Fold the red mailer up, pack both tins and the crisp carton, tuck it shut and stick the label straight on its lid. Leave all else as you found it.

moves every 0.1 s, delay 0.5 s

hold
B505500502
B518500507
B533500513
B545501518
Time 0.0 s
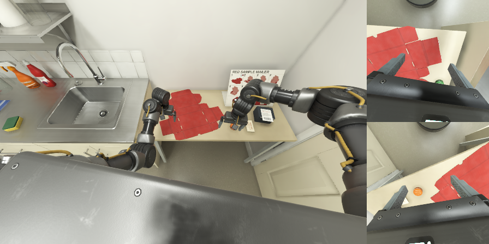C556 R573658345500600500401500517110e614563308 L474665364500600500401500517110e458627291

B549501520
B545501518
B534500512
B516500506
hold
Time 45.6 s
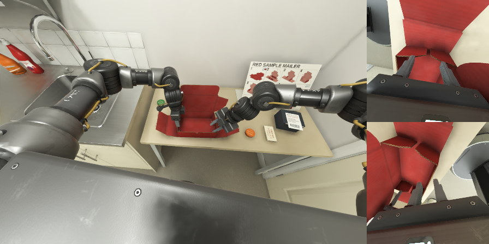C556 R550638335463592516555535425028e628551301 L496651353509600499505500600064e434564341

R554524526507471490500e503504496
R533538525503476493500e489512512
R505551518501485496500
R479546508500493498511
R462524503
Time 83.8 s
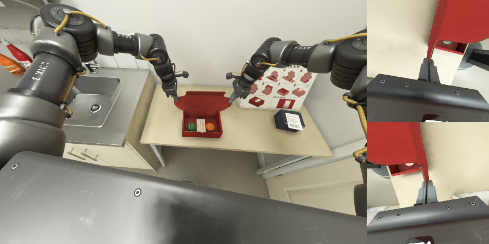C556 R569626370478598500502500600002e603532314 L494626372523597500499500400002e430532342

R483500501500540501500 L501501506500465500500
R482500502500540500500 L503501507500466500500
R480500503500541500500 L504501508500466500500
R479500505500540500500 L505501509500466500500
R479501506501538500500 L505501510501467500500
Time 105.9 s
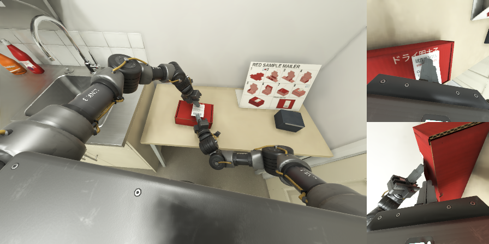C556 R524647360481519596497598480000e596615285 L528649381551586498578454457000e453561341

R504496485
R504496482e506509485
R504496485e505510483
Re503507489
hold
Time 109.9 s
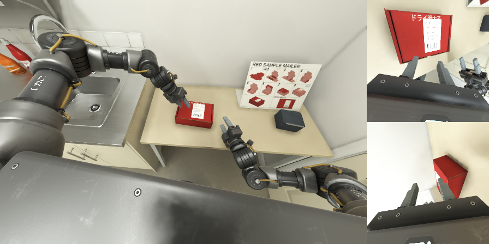C556 R557632341481520596497598479050e629608264 L500625362550586498578454458060e410541337

hold
hold
hold
hold
hold
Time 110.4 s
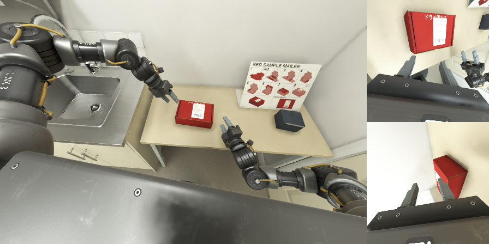C556 R556632341481520596497598479050e629608264 L489619362550586498578454457060e402538334

hold
hold
hold
hold
hold
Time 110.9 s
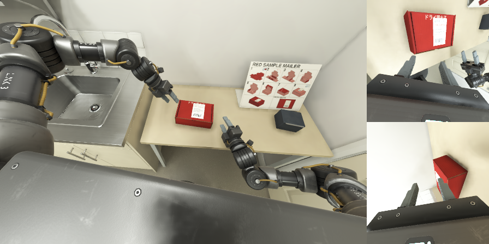C556 R556632341481520596497598479050e629608264 L489619362550586498578454457060e403538335

hold
hold
hold
hold
hold
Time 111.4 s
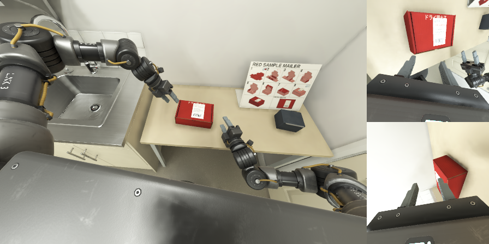C556 R556632341481520596497598479050e629608264 L489619362550586498578454457060e403538335

hold
hold
hold
hold
hold
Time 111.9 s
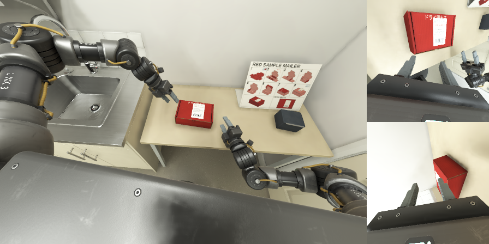C556 R556632341481520596497598479050e629608264 L489619362550586498578454457060e403538335

done
